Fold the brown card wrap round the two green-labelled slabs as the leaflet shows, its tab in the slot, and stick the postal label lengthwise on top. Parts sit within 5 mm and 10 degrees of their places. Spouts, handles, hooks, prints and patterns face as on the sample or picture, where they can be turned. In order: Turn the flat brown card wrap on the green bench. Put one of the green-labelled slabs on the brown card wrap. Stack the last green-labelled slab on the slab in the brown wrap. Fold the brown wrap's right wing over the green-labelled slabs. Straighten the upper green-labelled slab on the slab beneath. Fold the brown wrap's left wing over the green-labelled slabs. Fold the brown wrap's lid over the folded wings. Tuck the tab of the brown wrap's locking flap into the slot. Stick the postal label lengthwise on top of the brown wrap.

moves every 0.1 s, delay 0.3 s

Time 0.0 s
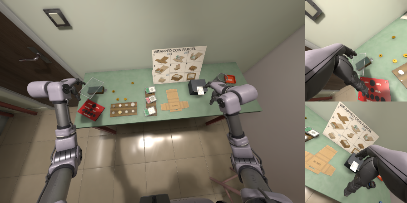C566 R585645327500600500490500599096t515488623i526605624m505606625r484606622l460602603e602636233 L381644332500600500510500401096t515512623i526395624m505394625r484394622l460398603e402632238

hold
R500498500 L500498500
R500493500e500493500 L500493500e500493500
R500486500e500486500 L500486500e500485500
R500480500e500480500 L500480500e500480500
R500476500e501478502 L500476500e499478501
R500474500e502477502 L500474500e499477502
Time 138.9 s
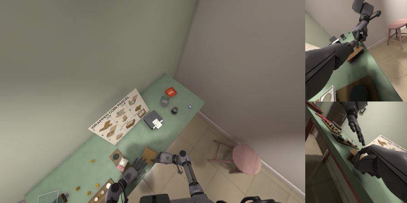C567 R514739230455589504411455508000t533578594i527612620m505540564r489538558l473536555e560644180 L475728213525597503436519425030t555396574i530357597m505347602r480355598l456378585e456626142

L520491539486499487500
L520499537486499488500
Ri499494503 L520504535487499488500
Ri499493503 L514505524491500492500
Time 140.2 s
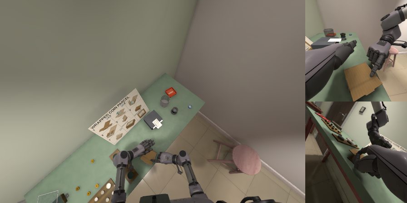C567 R514739230455589504411455508000t533578594i527613621m505540564r489538558l473536555e560644180 L491723239554579472443510419030t555396574i530357597m505347602r480355598l456378585e462643169

Ri499488504 Lt478584545i497530520m500531517r503524517l503512512
Lt441584529m500531511r502523514l503513512
Ri499487504 Lt450551512i499513506m500519505r502517509l503514511
Lt473528498r501514506
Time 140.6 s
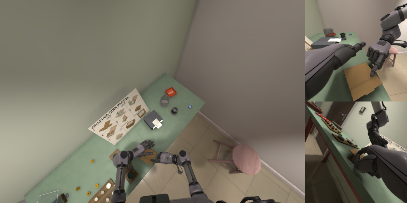C567 R514739230455589504411455508000t533578594i527613620m505540564r489538558l473536555e560644180 L491723239554579472443510419054t576441604i528376615m505369618r481366608l457381590e462643169

Ri499486504 Lt488511497
Lm500501500
R500503500 L501504500501498502500
Ri499486504 L501510500502496503500
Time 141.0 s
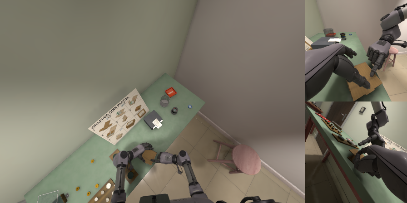C567 R514739230455589504411454508000t533578594i527612621m505540564r489538558l473536555e561644180 L491723239554579472443510419096t521509624i526394624m505393625r484391621l460397602e462643169

L502515499503494505500
L502518500504493506500
Ri499486504 L502519500504495505500
L501517502503498504500
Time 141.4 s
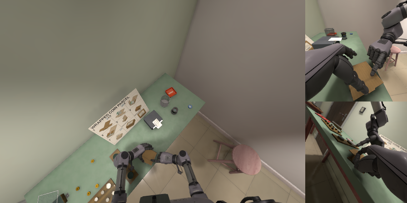C567 R514739230455589504411454508000t533578594i527611621m505540564r489538558l473536555e560644180 L491726239552582476446510417096t515512623i526394624m505393625r484393622l460398603e464642168

L502514503
Ri499486504 L502511502t497499500
L501507500
Ri498485505 Lt496498500
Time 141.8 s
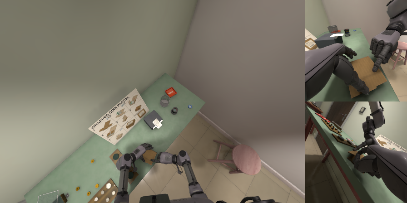C567 R514739230454589504411454508000t533578594i527611621m505540564r489538558l473536555e560644180 L492733240548586482450510414096t518513623i526394624m505393625r484393622l460398603e465643170

hold
Lt495497501
hold
hold
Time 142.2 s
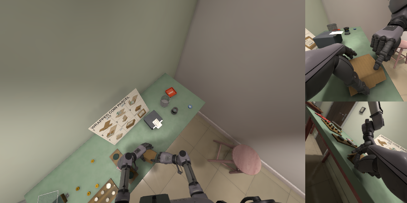C567 R514739230454589504411454508000t533578594i527611621m505540564r489538558l473536555e560644180 L492735240548586482450510414096t517514622i526394624m505393625r484393622l460398603e465643171

L500501500501500500500t496493502i500504501m500501500r500501500
Lt498498500i499507501m500504500r500505500l501503502
L501501501t499499500i499510501m500508500r501508500l501506503
Lt499500500i499510500m500510500r501509500l502508504
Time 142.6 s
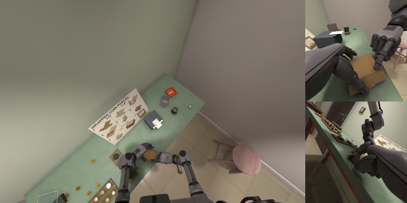C567 R514739230454589504411454508000t533578594i527611621m505540564r489538558l473536555e560644180 L492735240547586482450510414096t516513623i526394624m505393625r484393622l460398603e465643171

Ri498484504 Li499510500m500510500r501510500l502507503
Li499510500m500510500r501510500l501506503
Li500501500m500511500r501511500l501507502
Li500501500m500506500r501506500l501507502
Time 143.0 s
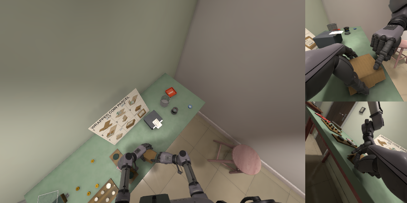C567 R514739230454589504411454508000t533578594i527611621m505540564r489538558l473536555e560644180 L492736240547586482450510414093t517514623i525407625m505403625r485403622l462405607e465643171

Lt498488503i500505500m500499500
Lt499478505i499510500m500500499
Lt499473505i499513500m500503500r500503500
Lt500477504i499513500m500505500
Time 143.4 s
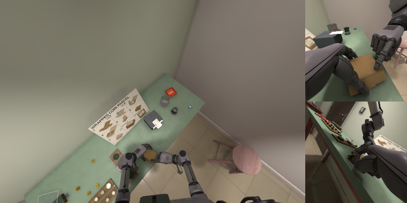C567 R514739230454589504411454508000t533578594i526610621m505540564r489538558l473536555e560644180 L492736240547586483450510414088t517514622i524410625m505412625r486413622l464413609e465643171

Lt500476503i499517499m500508499r500504500l501503500
L500500500m500508499
hold
R500502500 L500499499t500476504
R500500500500499497500
R499498501500498498500 L500499499
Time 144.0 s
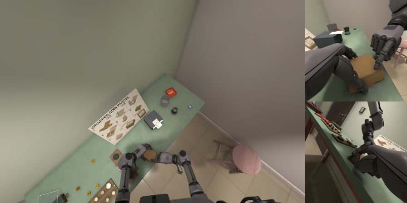C567 R514739230454589504412454508000t533578594i526610621m505540564r489538558l473536555e560644180 L492736240547586483450510414082t516509624i524411625m505412625r486413622l464417610e465643171

R498495501500498498500
R498495501500498498500i499488503 Lt500478503r500504500
R498497500i499490502 L500499499
R499498501500499499500i499491502 Li499518499r500504500
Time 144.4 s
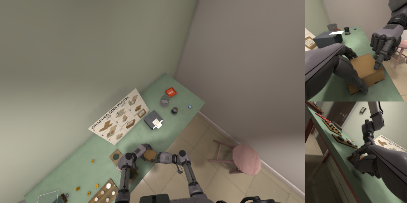C567 R513738230455589503411455506000t533578594i526606623m505540564r489538558l473536555e559644179 L492735240547586483450510414080t516507625i524411625m505413625r486414622l465418610e465643170

L500499499
Lt500483502r500505500
R501501500i499495501
Ri500496501
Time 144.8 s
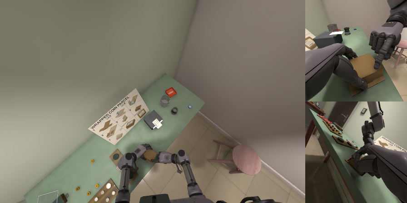C567 R512736230456590502410456505000t533578594i525601624m505540564r489538558l473536555e558644179 L492735240547586483450510414075t516503625i524412625m505414625r486416622l465418610e465643170

Ri500498501 L499499499
Ri500499500 Lt500484502i499513500m500505500
R501504500i500501500 Lt500487502i499512500m500504500
R503508501i500501500 L500501500t501489502m500503500
R504511501i500502499 Lt501490502i499513500r500503499
R504513500i500501500 L500501500t501490502i499512500m500502500
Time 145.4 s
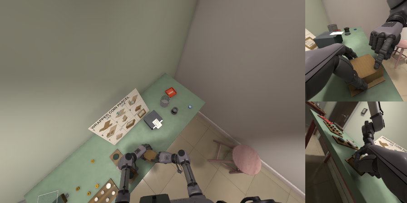C567 R513736230456590502410456504000t533578594i526603624m505540564r489538558l473536555e558644179 L492735240547586483450511414075t516504625i524413625m505414625r486417622l465418610e465643170

R503512499i500498501 L500501499i499511500
R501510499 Lt501489502i499510499m500501500
Ri499493503 Lt500490502
hold
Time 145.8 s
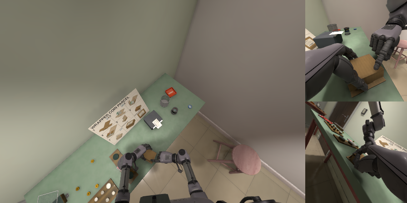C567 R514740230454589502411454504000t533578594i527616619m505540564r489538558l473536555e561645183 L492736240547586483450510414077t516506625i524414626m505415625r486418622l465418610e465643171

hold
R497508499i499489505 Lr499502500
R497511499i499487505 Li500509500r499502500
Ri498484506 Lr499502500
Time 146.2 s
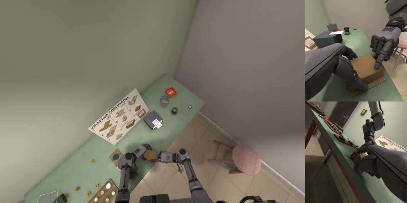C567 R515740230454589502412453504000t533578594i528620617m505540564r489538558l473536555e561645183 L492736240547586483450510414077t516506625i524414625m505415625r486418621l465418610e465643171

R497508498i498481508 L500501499t501490502r499502500
Ri498478509
Ri498476509
Ri497475510
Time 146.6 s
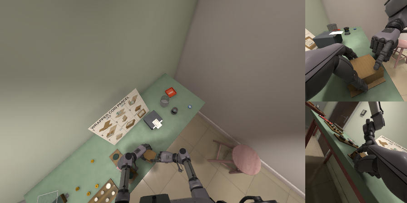C567 R515742231452588502412452504000t533578594i528622615m505540564r489538558l473536555e561646185 L492736240547586483450510414077t516506625i524414625m505415625r486418622l465418610e465643171

Ri497474510
R498507498i497473510 Lt501487503i500511500m500502500r499502500
R498504498i497472510 Lt501476503i499516499m500505499r499503500
R499500498i497471510 Lt502473503i499518499r499504500
R499496499i497471509 L500500499t501472502i499520498m500507499r499504500l500501500
R500495499i497471508 Li499520498r499504500l500502500
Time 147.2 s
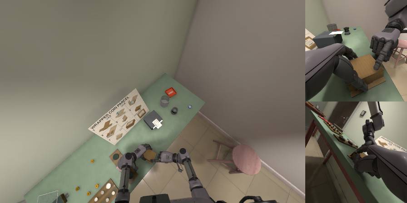C567 R514741230452587502413452504000t533578594i528620616m505540564r489538558l473536555e562646185 L492736240547586483450510414077t516506625i524414626m505415625r486418622l465418610e465643171

R502498499i497471506 Lt501474502r499504500
R503501499 Li499521498r499504500
Li499521498r499505500
R502503499i498478504
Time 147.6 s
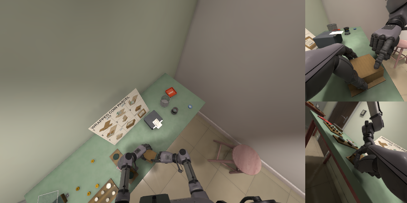C567 R514738230454589502412454505000t533578594i526608622m505540564r489538558l473536555e560644181 L492736240547586483450510414074t517503625i524413626m505415625r486417622l465419610e465643171

Ri498479504
Ri498480504
R503503499i498481504 Lt498475502i499521498r499504499
R503500499 Li499521498r499504499
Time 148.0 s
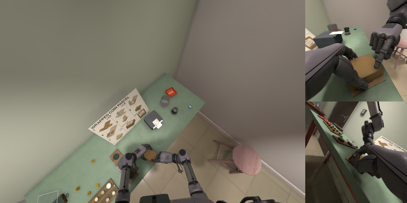C567 R514737230454589502411454505000t533578594i526606623m505540564r489538558l473536555e560644180 L492736240548586483450510414074t518504625i524413626m505415625r486418622l465419610e465643171

R503496499i498482504 Li499521498r499504500
R503496499i498482503 Lt498476502i499521498r499504500
R502498499
Ri499489502 Li499521498r499504500
Ri499492501 Li499521498r499504500
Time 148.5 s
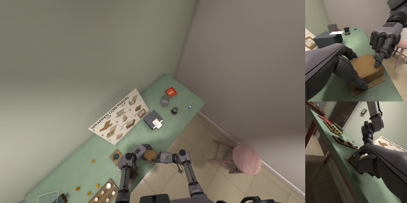C567 R514736230455589502411455505000t533578594i525600625m505540564r489538558l473536555e560644179 L492736240548586483451510414074t517504625i524414626m505415625r486418622l465419610e465643170

Ri499494501 Li499521498r499504500
Ri500496500 Lt498476502i499521498r499505500
Ri500497500 Lt498482502i499516499m500505500r499503500
Ri500498500 Lt499494501i500505500m500502500r500501500
Ri500499500 Lt500501500i500499500m500499500r500499500
Ri500501500 Ll500499500
Ri500502500 Lm500499500r500499500l500498500
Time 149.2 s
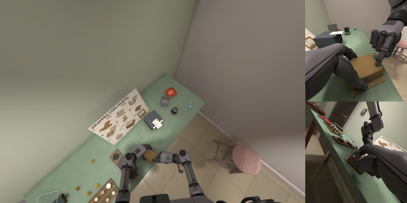C567 R514736230456590502410456505000t533578594i525598625m505540564r489538558l473536555e560643178 L492736240548586483451510414074t517504625i524413626m505415626r486418622l465419610e465643170

Ri500503499 Lt500499500i500500501r500499500
Ri501508498 Lt499500500i500498500m500497500r500497500l499497500
R499500500i501508497 Lt499502500i501493500m500492500r499493500l499496500
Ri501506498 Lt498503499i501488499m500489499r499491499l499494499
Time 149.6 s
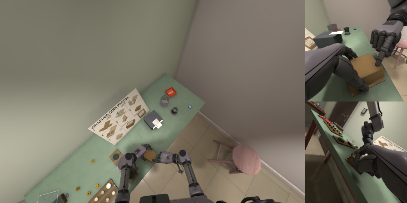C567 R515736230456590502410456505000t533578594i525601624m505540564r489538558l473536555e560643178 L492736240547586483450510414081t518508625i524411626m505413626r486416622l465418610e465643170

Lt497503499i501491499m500489499r499490499l498492498
Li500497500m500494500r499490500l498490497
Ri500501500 L500500500t497502499l498492497
L500500499501500500500t497501499r500497500
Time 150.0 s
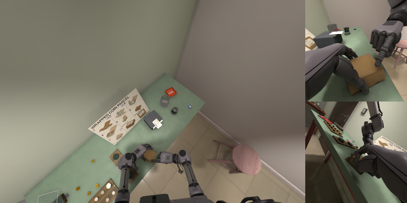C567 R514736230456590502410456505000t533578594i526609622m505540564r489538558l473536555e560643178 L492735240548586483450510414094t517511623i525401625m505404625r485407622l463412609e465643171

L500499498503500502500t497500500
L500499497504500503500
L500499496504500503500
L500499496504500502500t500498501
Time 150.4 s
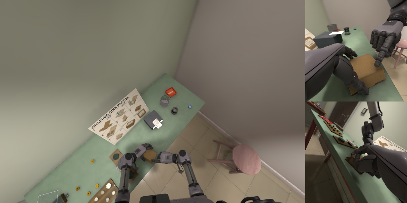C567 R514736230456590502410456504000t533578594i526610621m505540564r489538558l473536555e560643178 L492735240547587484450511414096t515514622i525400626m505399625r484399622l461403606e465642170

L500499496505500502500t501498501
L500499496505500503500t501498501
L500499496504500503500t502498501
L500500497503499502500t501496501i500501500r500501500
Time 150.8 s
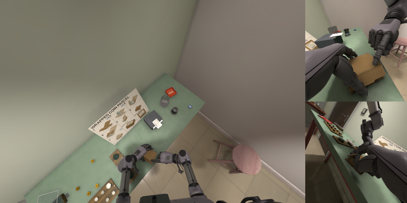C567 R514736230456590502410456505000t533578594i526610621m505540564r489538558l473536555e560643178 L492735239544589489449514415096t513514622i525400626m505399625r484399622l461402606e467641166

L500500498t501485504i500507502m500504500r500504500l501503501
Lt501475504i499515502m500507500r500505500
Ri500499500 Li499516502m500507500
Lt502485502i499516501m500508500r500503500l500501501
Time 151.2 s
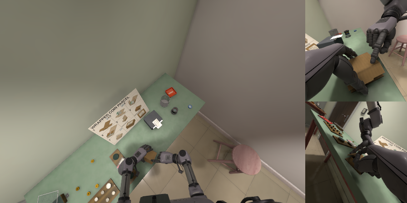C567 R514736230456590502410456504000t533578594i527611621m505540564r489538558l473536555e560643178 L491735237540591494450517415096t514510623i525399625m505400625r484400622l461403606e468639164

Lt503495501i499509500m500503500r500505500l501503502
Ri499495502 Lt503499500i500506500m500501500
Lt502501500i500506501
Ri499494502 Lt502495501i499510501m500503500
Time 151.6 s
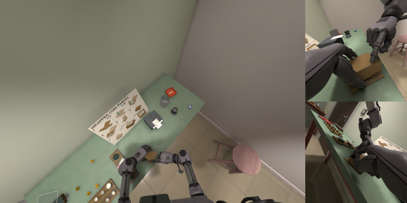C567 R514735230455590502411455504000t533578594i527614620m505540564r489538558l473536555e560643178 L491735237541591495450518415079t513499626i525404626m505406625r485405622l462406607e468640164

Ri499493502 Lt502489502i499512501
Lt501486502i499513501m500505500
Lr500502500l500501500
Li499513501
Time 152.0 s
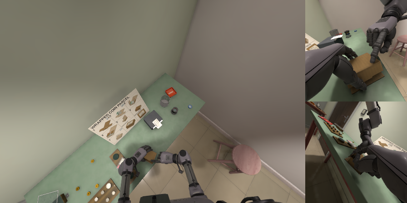C567 R514735230455590502411455504000t533578594i527613620m505540564r489538558l473536555e560643178 L491735237541591495450517415083t514503625i525404626m505406625r485408622l463410609e468639164

Lt501490501i499513501
Ri499493503 Li499513501m500504500
Li499513501
hold
